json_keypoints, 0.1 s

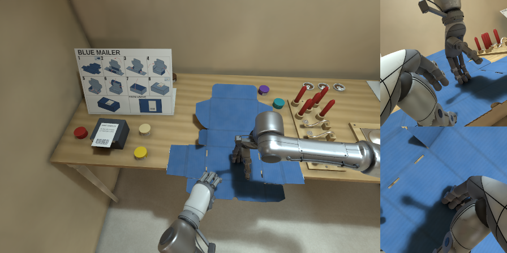R 576 112 51, -55 3 -83, 82 16 -54, 95, tips 10 -4 134, 25 107 136, 6 106 136, -11 107 131. L 484 208 54, 50 -40 -77, -79 15 -59, 48, tips 13 -19 135, 25 -83 135, 7 -83 135, -11 -83 131. Base. Camera 253 273 743, 59 5 -81, 7 -100 -1
{"right": {"points": [642.9, 108.3, 150.6, 529.1, 103.1, 81.9, 623.9, 121.7, 19.6], "thumb": [9.6, -4.4, 134.0], "index": [25.3, 107.0, 135.6], "middle": [6.1, 106.5, 135.6], "ring": [-11.2, 107.2, 131.3]}, "left": {"points": [424.0, 256.3, 146.3, 457.4, 213.6, 33.9, 511.1, 203.3, 74.4], "thumb": [13.3, -18.7, 134.5], "index": [24.6, -82.9, 135.3], "middle": [6.6, -82.9, 135.4], "ring": [-11.2, -83.3, 131.4]}, "base": [0.0, 0.0, 0.000]}

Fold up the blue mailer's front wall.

{"right": {"points": [663.0, 108.8, 142.1, 540.5, 106.3, 90.1, 626.2, 120.3, 14.7], "thumb": [9.7, -4.7, 134.0], "index": [25.3, 107.1, 135.6], "middle": [6.0, 106.4, 135.7], "ring": [-11.2, 107.1, 131.3]}, "left": {"points": [412.9, 240.9, 113.4, 449.2, 196.6, 2.6, 502.0, 186.9, 44.9], "thumb": [13.8, -18.7, 134.6], "index": [24.6, -82.8, 135.4], "middle": [6.5, -83.0, 135.8], "ring": [-11.2, -83.2, 131.4]}, "base": [-0.1, 0.0, 0.000]}
